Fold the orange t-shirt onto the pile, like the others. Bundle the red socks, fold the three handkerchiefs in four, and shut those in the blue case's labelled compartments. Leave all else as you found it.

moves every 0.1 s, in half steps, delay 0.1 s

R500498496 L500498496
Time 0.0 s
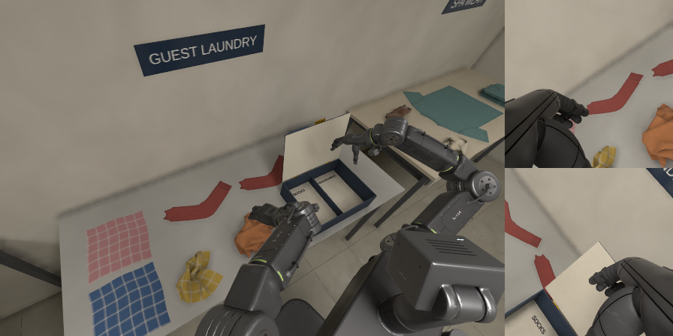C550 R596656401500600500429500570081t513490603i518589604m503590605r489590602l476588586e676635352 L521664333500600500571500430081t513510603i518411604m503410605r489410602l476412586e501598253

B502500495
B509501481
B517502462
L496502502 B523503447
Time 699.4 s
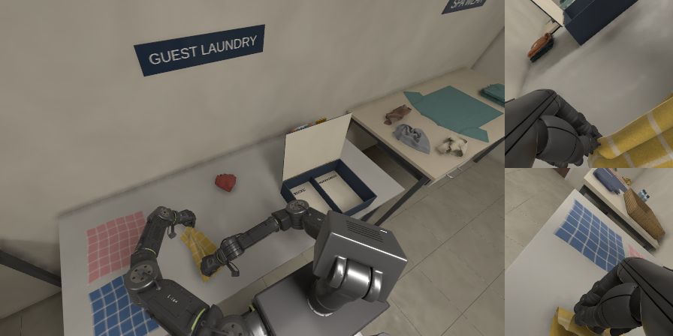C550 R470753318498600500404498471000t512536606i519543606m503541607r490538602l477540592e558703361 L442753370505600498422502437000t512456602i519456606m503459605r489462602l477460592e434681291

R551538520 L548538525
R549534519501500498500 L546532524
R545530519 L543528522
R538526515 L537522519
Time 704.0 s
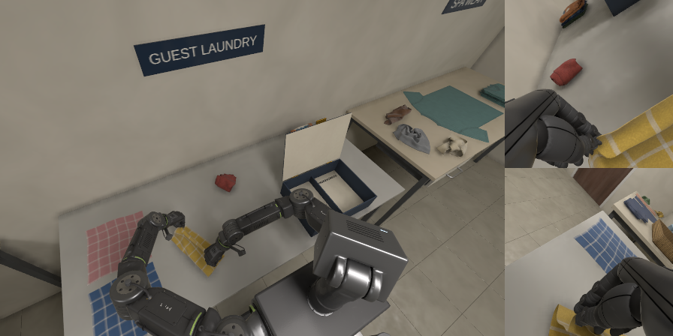C550 R475750328499600500418499442000t512536605i519543606m503541607r490538602l477540592e563695369 L432751368503600498446500416000t512456602i519456606m503459605r489462602l477460592e430678285

R530540524 L526538527502498501500
R529540522 L524538526
R524536519 L520532521
R520528514 L517526514
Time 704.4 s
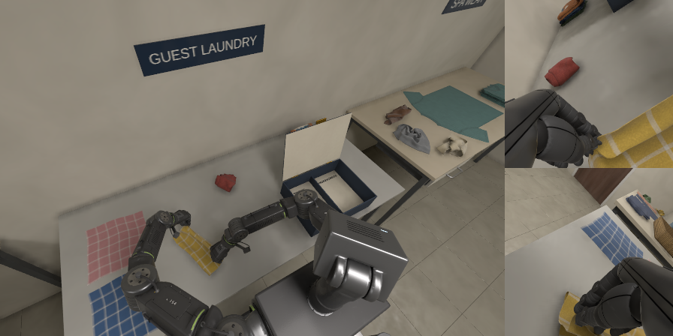C550 R479756332499600500418499442000t512536605i519543606m503541607r490538602l477540592e566697370 L436756372504600498446500416000t512456602i519456606m503459605r489462602l477460592e433682289

R514518508 L509514508
hold
hold
hold
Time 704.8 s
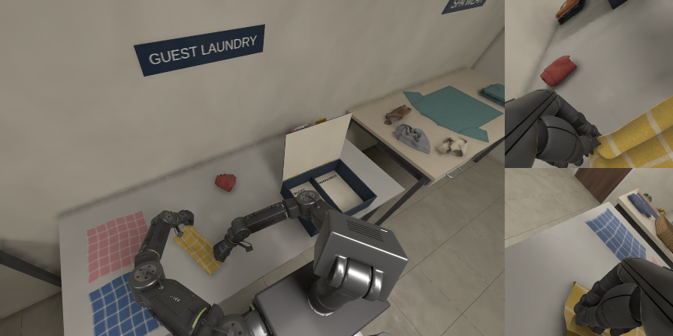C550 R481759335499600500418499442000t512536605i519543606m503541607r490538602l477540592e569698370 L438760375503600498446501416000t512456602i519456606m503459605r489462602l477460592e435684291

R498494492501498498500 L495496493
R492486486 L487492486500498500500
R483474481 L476484474500496500500
R477466475 L467480465500494500500e481482473
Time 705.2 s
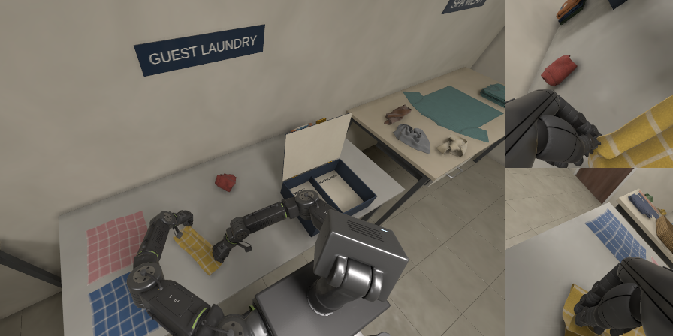C550 R479757333499600500419499442000t511536605i519543606m503541607r490538602l477540592e567697369 L436759373504600498447501415000t512456602i519456606m503459605r489462602l477460592e434683289

R472462472 L461476459
R470460471501498498500 L460476458499494502500
R469460473 L460476458
R469460473500498500500 L461478459499494502500
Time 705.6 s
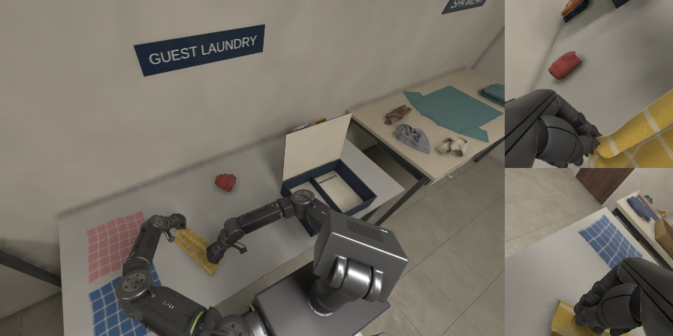C550 R474751329500600501419500441000t511536605i519543606m503541607r490538602l477540592e561694368 L428755366503600498450500414000t512456602i519456606m503459605r489462602l477460592e430680283

R468466472500498500500 L461480459
R467474469 L460480458
R466480467 L461480456500500500500
R464480466e456488477 L460480458
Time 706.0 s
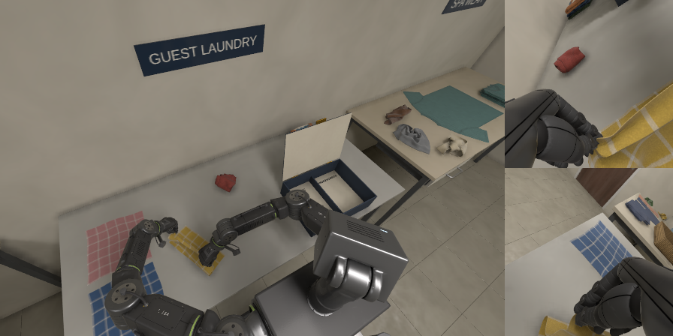C550 R467745324500600500420500440000t512536605i519543606m503541607r490538602l477540592e554692365 L421751359503600499451500413000t512456602i519456606m503459605r489462602l477460592e427678276

R463480467e456486477 L460482458
R463484467 L461486459
R468500463 L465500457e495498481
R474516462 L471514458
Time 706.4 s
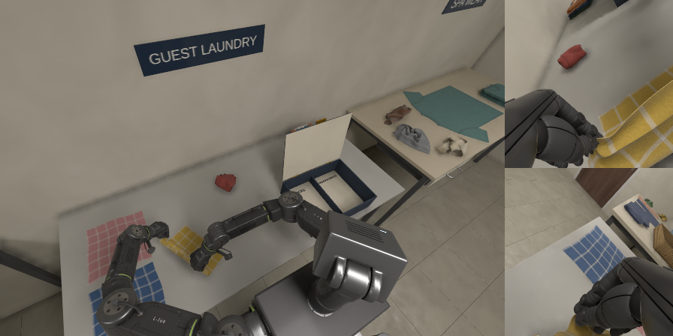C550 R460743319500600500420500440000t512536605i519543606m503541607r490538602l477540592e547691361 L414749352503600499451501413000t512456602i519456606m503459605r489462602l477460592e426677271

R481524466 L478522466
R490520478e487524474 L489518480
R505506503e507524492 L505506503
R522496526e525518512 L521492524
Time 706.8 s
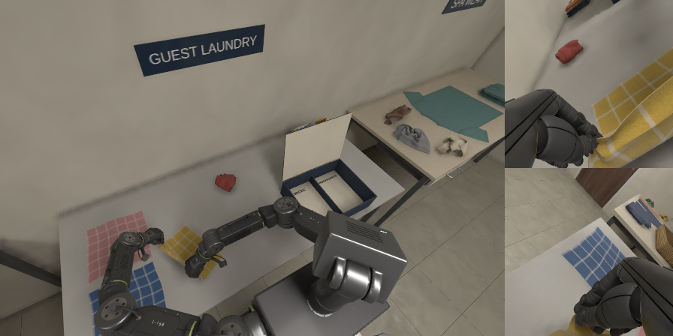C550 R458746315500600500420500440000t512536605i519543606m503541607r490538602l477540592e544694357 L411753348503600499451501413000t512456602i519456606m503459605r489462602l477460592e426678269

R533492542 L529490538
R537498547 L531494541
R537504547 L531502539
R536508546 L530504536
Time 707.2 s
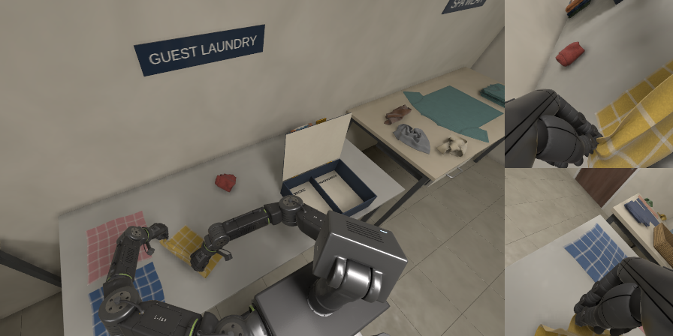C550 R463746323499600501420500441000t512536605i519543606m503541607r490538602l477540592e551695362 L416752355503600498451500413000t512456602i519456606m503459605r489462602l477460592e427678274

R535516543 L528510535
R533522542 L528516535
R534530541 L528522532
R532532540 L526524531
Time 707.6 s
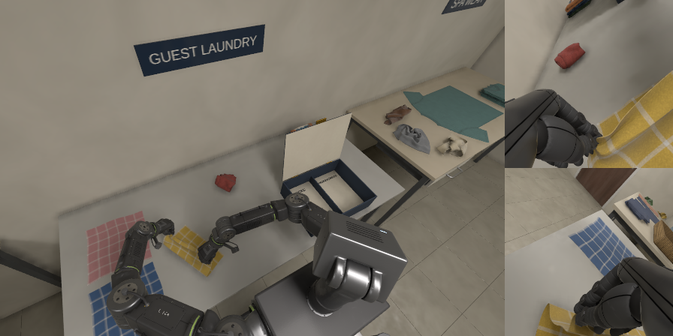C550 R469750331500600500420500440000t512536605i519543606m503541607r490538602l477540592e558697365 L420755361503600498451500413000t512456602i519456606m503459605r489462602l477460592e429681280

R530536536 L524526530
R528538535 L522530526
R525542533 L520532525
R524542530 L521534524e525522540
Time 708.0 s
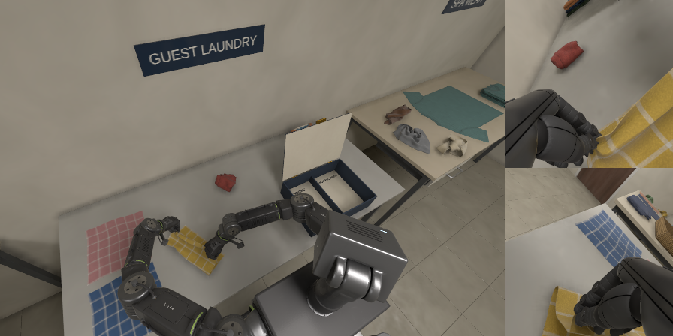C550 R473755337500600500420500440000t512536605i519543606m503541607r490538602l477540592e562699366 L423759366503600498451500413000t512456602i519456606m503459605r489462602l477460592e431684284

R521538524 L518528520
R517528519 L514520515
R511516509 L509510508
hold
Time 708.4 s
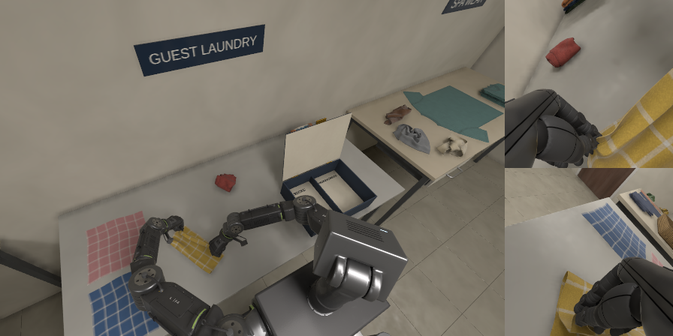C550 R476762341500600500420500440000t512536605i519543606m503541607r490538602l477540592e565702366 L426764370503600498451500413000t512456602i519455606m503459605r489462602l477460592e435687289

hold
hold
R498492492 L499494495
R493486484 L493490489
R485476475 L487482479502498501500
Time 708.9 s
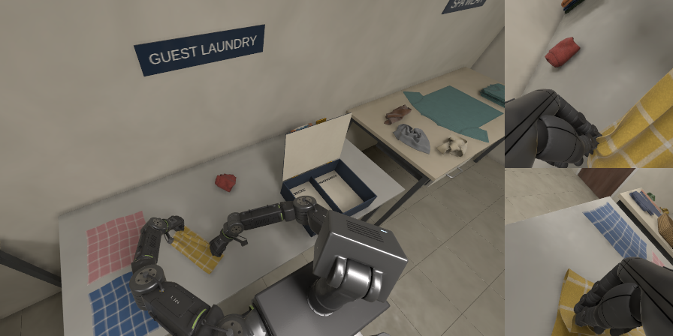C550 R476762341500600501420500440000t512536605i519543606m503541607r490538602l477540592e565702366 L426765369503600498451500413000t512456602i519455606m503459605r489462602l477460592e435687289

R480468467500498500500 L483478474
R475464463e468482495 L480474470500498500500
R475464460500498500500e466480494 L479474469500498500500
R475466460 L480474467
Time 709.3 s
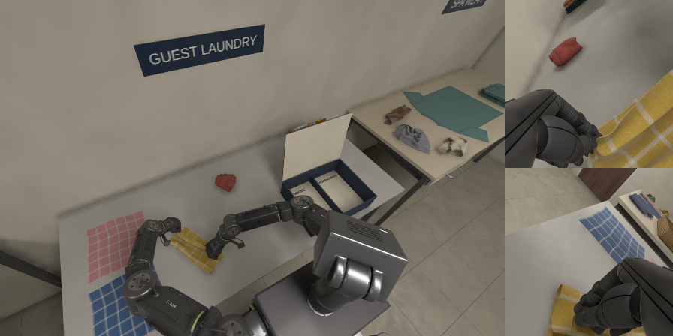C550 R472758336500600501420500440000t512536605i519543606m503541607r490538602l477540592e561700365 L423762366503600499452501413000t512456602i519455606m503459605r489462602l477460592e432685285

R473470459 L480474467
R474472457 L481474466
R473476454 L479476465
R473478452 L479476465
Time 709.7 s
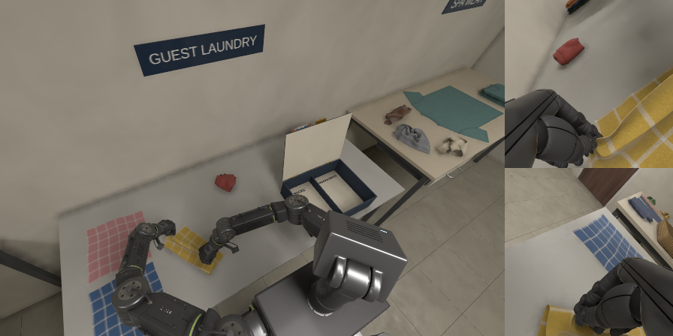C550 R466752328500600501420500440000t512536605i519543606m503541607r490538602l477540592e554697363 L418757359503600499452501412000t512456602i519455606m503459605r489462602l477460592e428682277

R472482453 L479478465
R472486453 L479482465
R473494454 L478490462
R474504453 L479498460e494494483
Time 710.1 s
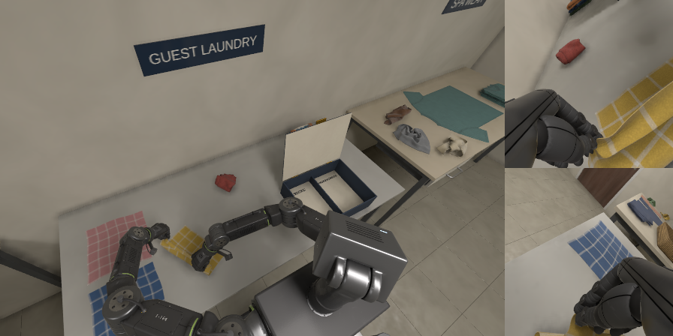C550 R461749321500600501420501440000t512536605i519543606m503541607r490538602l477540592e549697359 L414754354503600499452501412000t512456602i519455606m503459605r489462602l477460592e427680273

R475514455 L478504462
R479518460 L481506466
R486518473 L486508473
R504512498 L500504496
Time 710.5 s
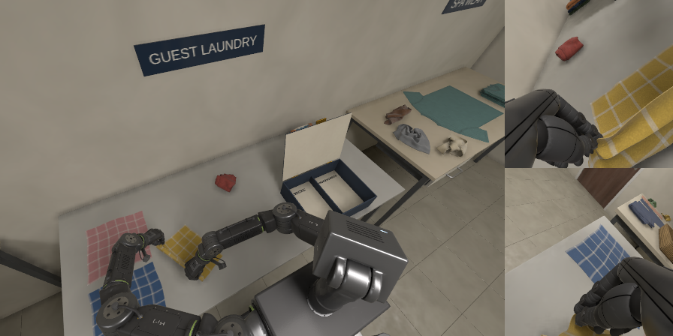C550 R456751313500600500420500440000t512536605i519543606m503541607r490538602l477540592e543698353 L410755348503600499452501412000t512456602i519456606m503459605r489462602l477460592e426679269

R519506523 L513502517
R531504541 L525500533
R536504549 L529502538
R536512546 L531508539
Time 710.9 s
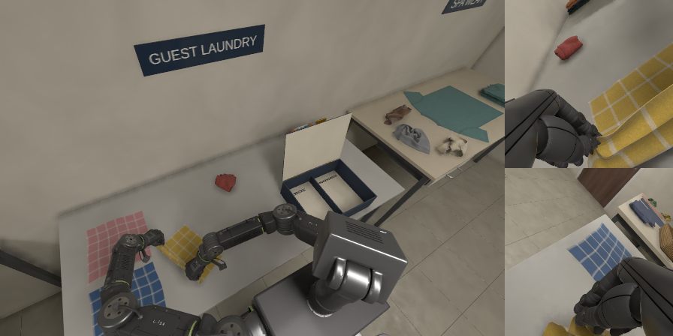C550 R458753317500600501420500440000t512536605i519543606m503541607r490538602l477540592e547699356 L412756350503600499452501412000t512456602i519456606m503459605r489462602l477460592e427680272

R533518542500498500500 L531516541
R531524541e527506521 L531522541
R531524541e528504519 L531526541
R531528541 L531528541
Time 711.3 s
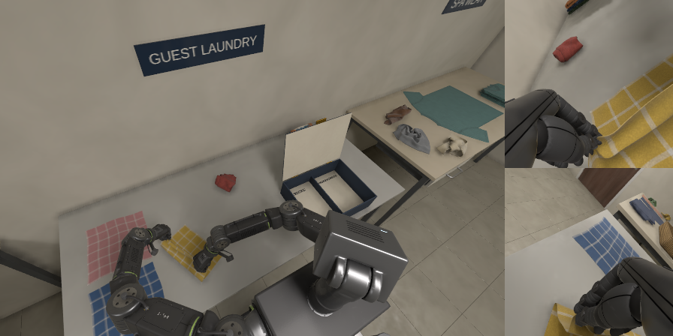C550 R463756323500600500421500439000t512536605i519543606m503541607r490538602l477540592e551700359 L416758356503600499452501412000t512456602i519456606m503459605r489462602l477460592e428682277

R529530538 L530528540
R527534537 L529532538
R525534533 L528532535
R522530526 L524528530
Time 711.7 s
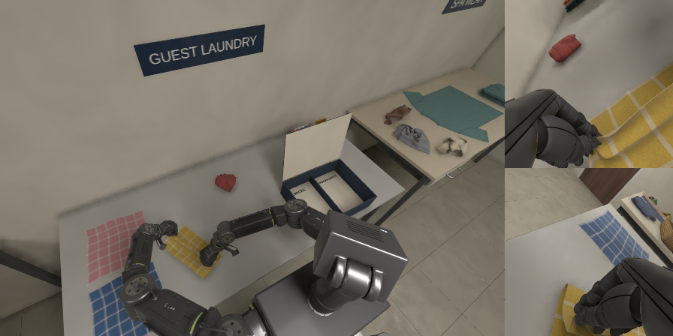C550 R469762331500600500421500439000t512536605i519543606m503541607r490538602l477540592e557702361 L421765364503600499452501412000t512456602i519456606m503459605r489462602l477460592e434688286

R518522520 L520522521
R512512511 L512510511
R507504504 L507502504
hold
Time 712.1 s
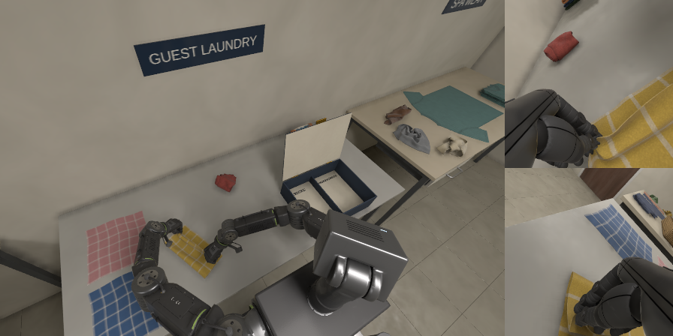C550 R471766335500600500421500439000t512536605i519543606m503541607r490538602l477540592e559704362 L424769368503600499452501412000t512456602i519456606m503459605r489462602l477460592e436690289

hold
R505500503 L503500502
R507504508 L502502504
R510508515 L503506506
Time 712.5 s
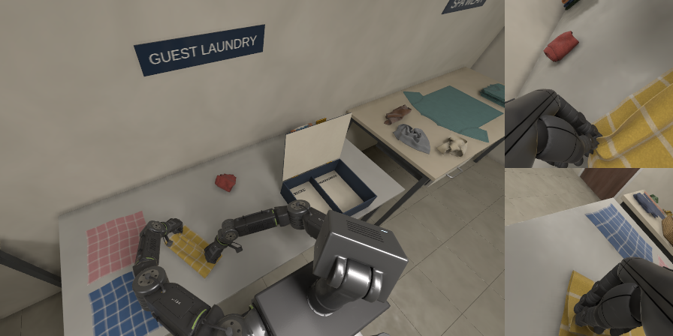C550 R471766335500600501421500439000t512536605i519543606m503541607r490538602l477540592e559704362 L424769368503600499452501412000t512456602i519455606m503459605r489462602l477460592e437691290

R510510519 L504508509
R511512520 L506508510
R514514520 L507508511
R515516518 L508508509
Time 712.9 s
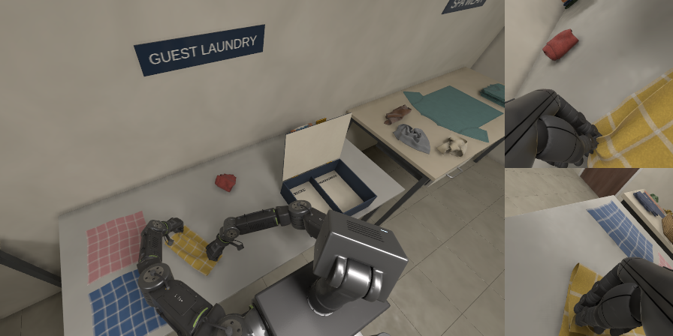C550 R472768339500600500421500439000t512536605i519543606m503541607r490538602l477540592e560704362 L424771370503600499452501412000t512456602i519455606m503459605r489462602l477460592e439692293

R513516517 L511508509
R511514513 L509508508
R510512510 L509506505
hold
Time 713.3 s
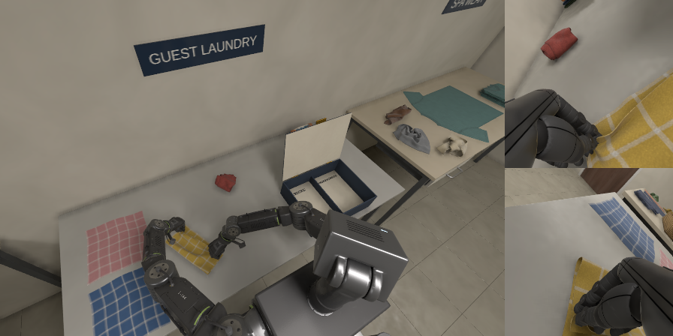C550 R474771342500600500421500439000t512536605i519543606m503541607r490538602l477540592e562706362 L426773372503600499452501412000t512456602i519456606m503459605r489462602l477460592e442694296

hold
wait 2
Rt502513496i498493498m500495497r499501501 Lt507468475i495527485m502511493r500499501l500499500
Rt502504498i499500499m500502498r499507501l499505501 Lt504484489i497516493m501502497r500493501l498494501
Rt501492499i499510500m500513500r499514501l499515501 Lt501509500i499498498m501490499r499487501l499485501
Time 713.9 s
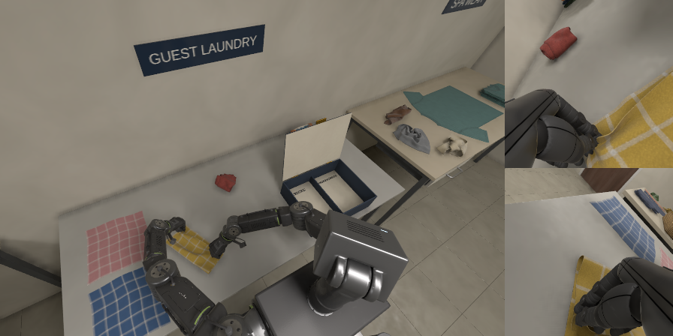C550 R475772342500600501421500439000t511536606i518543606m503541607r489538602l476540592e562706362 L426773372503600499452501412000t512456602i519455606m503459605r489461602l477460592e443695296

Rt502486499i500513500m501511498r500515500l500517500 Lt501522503i499488500m500487501r500483500l500484500
Rt502486499i500516500m501514499r500510500 Lt501525504i498484500m500484501
Ri500509499m500508499r501508499l501505499 Lt501526503i498489498m501487500r501492499l501495499
Rt500496500m500504500l501503499 Lt500509501i499496499m501495500l501496499
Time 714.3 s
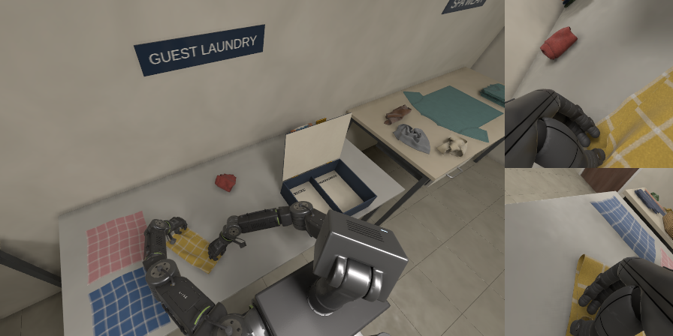C550 R475772342500600500421500439023t513522604i518558606m504557605r489554602l476557592e563706362 L426773372503600499452501412024t513478605i518441606m503443605r489444602l476443592e443695296

Lt499501500i500502499
Rr500502500 Lm500502500
Rl500501500 Lt500497500l500499500
hold
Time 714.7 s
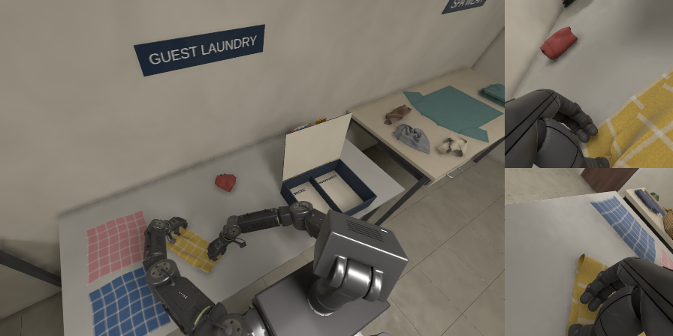C550 R475772342500600500421500439024t513521605i517558605m504557605r490557602l477559591e563706362 L426773372503600499452501412024t512479605i518443605m504442605r490442602l477441591e443695296

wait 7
L504496498
L505496496
hold
hold
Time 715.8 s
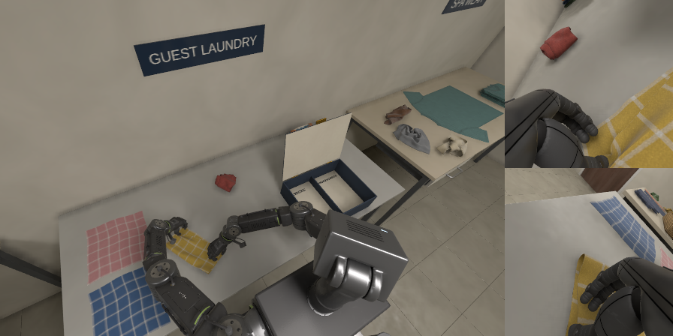C550 R475772342500600500421500439024t513521605i517558605m504557605r490558602l477559591e563706362 L426773372503600499452501412023t513478605i518443605m504443605r490442602l477441592e443694296

L504496498
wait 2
R503486499 L504484498
R503468499 L504468498
R504450500 L502450497e471462483
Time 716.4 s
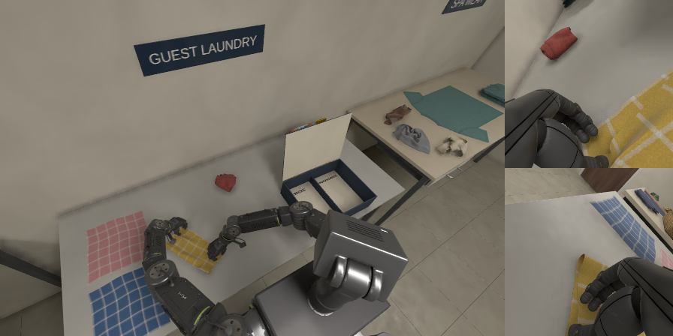C550 R475771342500600501421500439024t513521605i517558605m504557605r490558602l477559591e563705362 L426772372503600499452501412023t513478605i518443605m504443605r490442602l477441592e441693294

R506440501500502500500 L501440494
R509434508502510497500e510462531 L497438489496498502500
R511430513502522492500 L493438484494498503500
R513428517503532490500 L490440481493498505500
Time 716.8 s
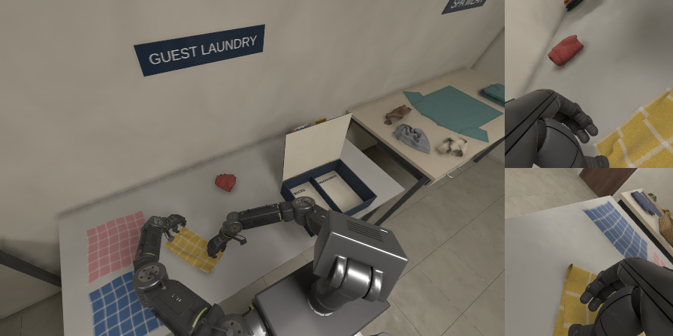C550 R475761343501600501419501442024t513521605i517558605m504557605r490558602l477559591e565699368 L425762371502600498453499412023t513478605i518443605m504443605r490442602l477441592e434684290

R516430521504536489500 L488442477493498505500
R517430522504536489500 L487444474492498507500
R517430522504536489500 L486444473492498507500
R517432522504536489500 L486446476492498507500
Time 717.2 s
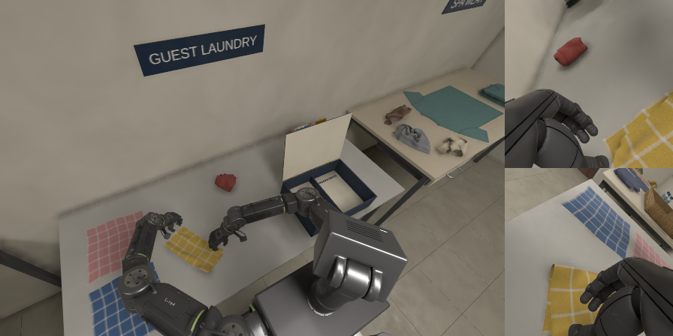C550 R478750346507600503410507458024t513521605i517558605m504557605r490558602l477559591e567694371 L423754368499600494454494411023t513478605i518443605m504443605r490442602l477441592e431678286

R516436521504536489500 L488450477492496507500e488458484
R514442520504530489500 L489456480493498505500e493460489
R512448516503524490500 L491462483495498504500e493470492
R510466510503514495500 L495472488496500502500
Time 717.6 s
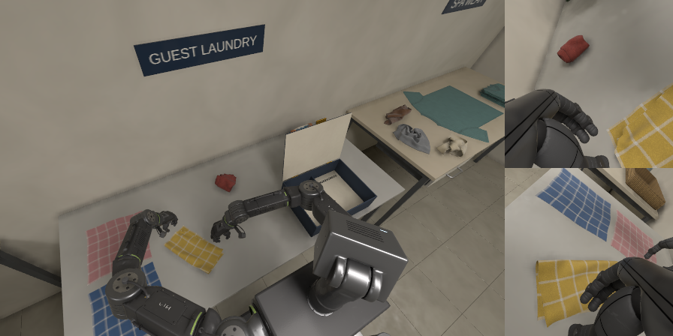C550 R481738351515599503403515480024t513521605i517558605m504557605r490558602l477559591e568686375 L419744363495599489456488411023t513478605i518443605m504443605r490442602l477441592e428669282

R507482504
L502494497
hold
R503498499500500500500
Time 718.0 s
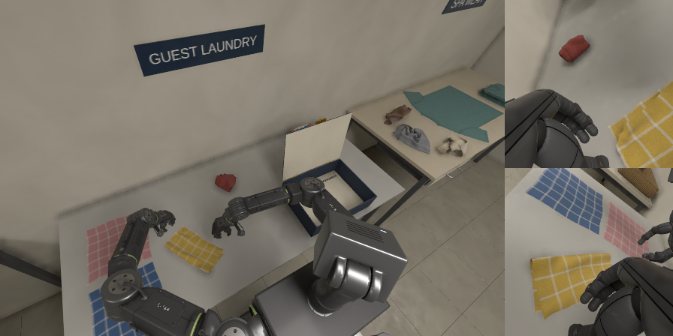C550 R481734352517599503403517485024t513521605i517558605m504557605r490558602l477559591e568684376 L419742362494599488456487411023t513478605i518443605m504443605r490442602l477441592e427668281

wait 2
L507510504502494501500t500505500i500495500m500495500r500495500l500495500
L508524509503488499500
L513538514505480499500
L513544517508474498500
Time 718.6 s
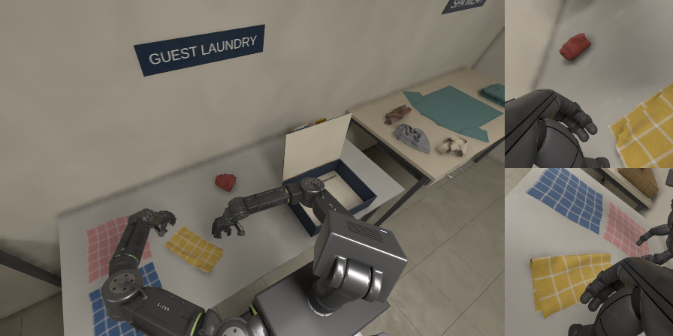C550 R481734352517599503403517485024t513521605i517558605m504557605r490558602l477559591e568684376 L419744363495599489460487409031t513482605i518439605m504439605r490438602l477436592e428670282

L515548518510470499500t500501500
L517552519511468497500
L517554522513468498500
L517556522513468498500
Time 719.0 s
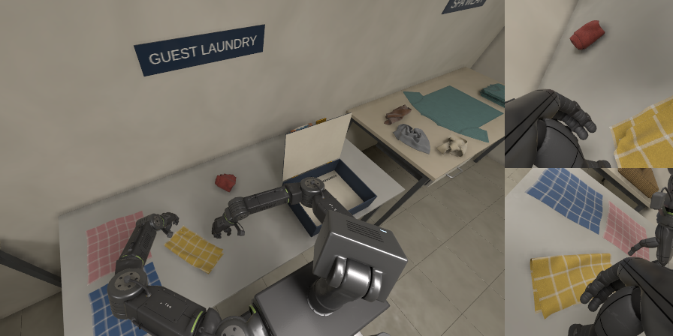C550 R481734352517599503403517485024t513521605i517558605m504557605r490558602l477559591e568684376 L422753367498600493477493403033t513483605i518438605m504438605r490438602l477436592e429674284

L517556519512468500500e515518530
L516558516510470499500e518518536
L512556511507480500500
L509554508
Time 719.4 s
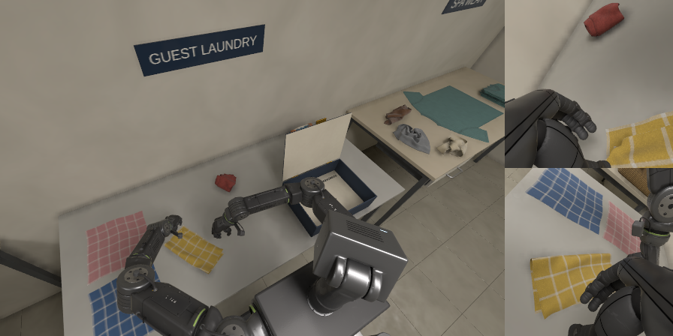C550 R481734352517599503403517485024t513521605i517558605m504557605r490558602l477559591e568684376 L424763370500600499493499400033t513484605i518438605m504438605r490437602l477436592e431676287

L505548503
L503540499
L504526498
hold
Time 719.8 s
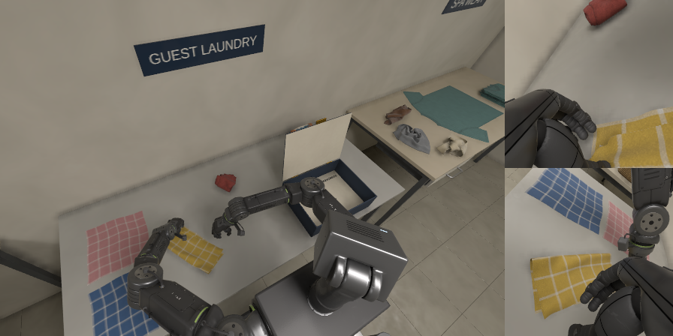C550 R481734352517599503403517485024t513521605i517558605m504557605r490558602l477559591e568684376 L424773372500600500497500400033t513484605i518438605m504438605r490437602l477436592e434685290

L503500499
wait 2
Lt500497500i500502500m500502500r500502500l500503500
Lt500494500i500504500m500505500r500504500l500505500
Lr500504500l500505500
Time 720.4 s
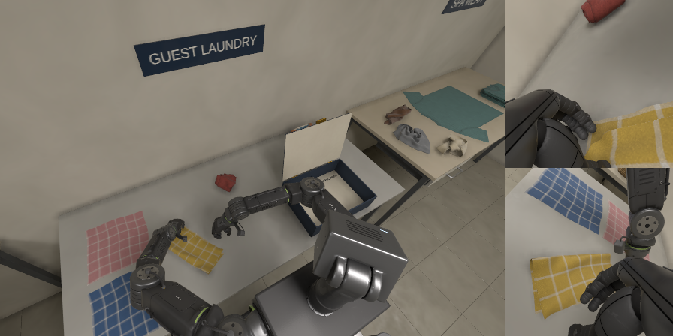C550 R481734352517599503403517485024t513521605i517558605m504557605r490558602l477559591e568684376 L424773372500600500497500400029t513481605i518440605m504439605r490439602l477438592e435685290

Lt500495500i500504500m500505500r500504500l500505500
Lt500495500i500504500m500505500r500504500l500505500
Lt500496500i500504500m500505500r500504500l500505500
Lt500496500i500504500m500505500r500504500l500505500
